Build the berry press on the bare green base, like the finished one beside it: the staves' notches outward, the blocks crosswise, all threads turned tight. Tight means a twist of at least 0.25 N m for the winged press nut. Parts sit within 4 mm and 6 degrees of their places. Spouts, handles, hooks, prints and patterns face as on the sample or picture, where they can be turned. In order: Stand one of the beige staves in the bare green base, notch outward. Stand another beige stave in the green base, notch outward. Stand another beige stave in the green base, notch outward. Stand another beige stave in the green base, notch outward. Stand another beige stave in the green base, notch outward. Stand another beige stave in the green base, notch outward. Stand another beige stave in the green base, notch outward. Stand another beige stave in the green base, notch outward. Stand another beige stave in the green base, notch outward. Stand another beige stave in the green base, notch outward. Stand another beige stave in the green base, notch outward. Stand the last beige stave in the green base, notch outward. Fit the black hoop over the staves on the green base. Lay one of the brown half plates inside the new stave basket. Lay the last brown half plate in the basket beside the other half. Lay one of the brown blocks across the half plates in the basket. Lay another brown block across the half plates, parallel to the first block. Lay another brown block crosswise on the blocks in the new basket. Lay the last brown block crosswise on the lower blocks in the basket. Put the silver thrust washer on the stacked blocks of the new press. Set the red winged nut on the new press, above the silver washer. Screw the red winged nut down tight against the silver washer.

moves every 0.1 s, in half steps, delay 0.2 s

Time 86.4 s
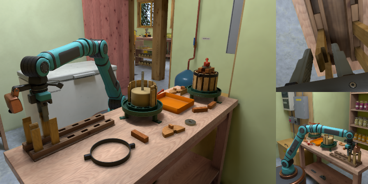C519 R398600439500600500573500432034

hold
hold
R500488502
R500472502
R502450502
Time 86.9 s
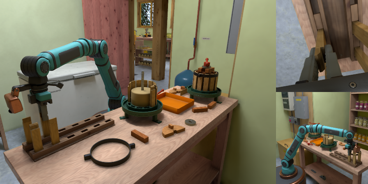C519 R398600439500600500573500432013

R505428503
R523418509500502500500
R548414520500506500500
R579424533500510500500
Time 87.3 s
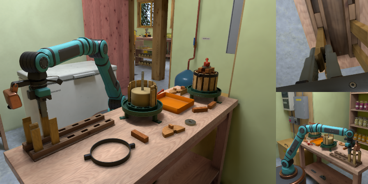C519 R398592439500600500573500432013

R606434543500514500500
R622448550500516500500
R629458553500516500500
R633468554500518500500
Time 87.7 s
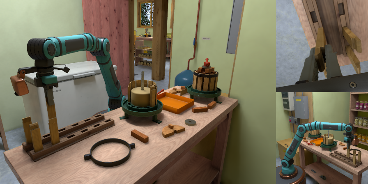C519 R411581444500600500569500428013

R635474553500518500500
R635480553500518500500
R633482554500518500500
R634484556500518498500
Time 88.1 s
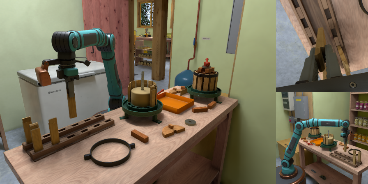C519 R432576452499600500561500421013

R634486556500518498500
R634488556500516498500
R634490556500516500500
R634494558500518500500
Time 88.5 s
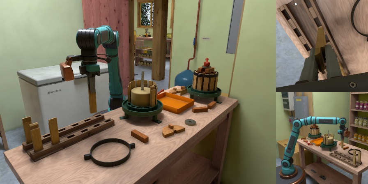C519 R451574459499600500554500416013

R634494558500518498500
R632496558500518498500
R630498558500518498500
R631500560500518498500
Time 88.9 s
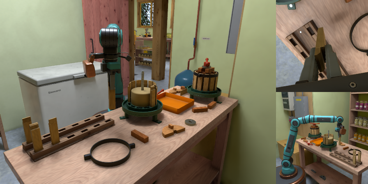C519 R475573469499600499544500410013

R631502562500518498500
R625506562500516498500
R615510562502514500500
R594516554502512500500
